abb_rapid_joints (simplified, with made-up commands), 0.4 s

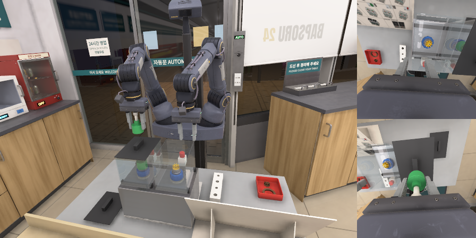R joints -30 38 -18 68 -9 80 17, 545 -104 1134, 0 0 -100, 0 -100 0, 47. L joints -34 39 -26 77 -4 71 14, 532 110 1090, 0 0 -100, 0 -100 0, 44. Torso joints 576. Base. Camera 1234 288 1460, -89 -27 -37, -26 96 -7
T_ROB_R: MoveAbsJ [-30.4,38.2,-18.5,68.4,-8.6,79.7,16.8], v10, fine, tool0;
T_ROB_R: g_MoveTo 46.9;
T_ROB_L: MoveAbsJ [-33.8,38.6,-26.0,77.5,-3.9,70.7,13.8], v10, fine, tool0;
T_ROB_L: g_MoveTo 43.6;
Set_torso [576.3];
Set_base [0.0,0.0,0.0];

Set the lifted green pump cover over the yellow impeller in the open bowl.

T_ROB_R: MoveAbsJ [-35.7,48.1,-16.3,60.4,-6.6,80.3,25.1], v300, fine, tool0;
T_ROB_R: g_MoveTo 32.3;
T_ROB_L: MoveAbsJ [-29.9,26.8,-29.2,88.9,-7.8,68.2,6.1], v300, fine, tool0;
Set_base [0.1,0.0,0.0];
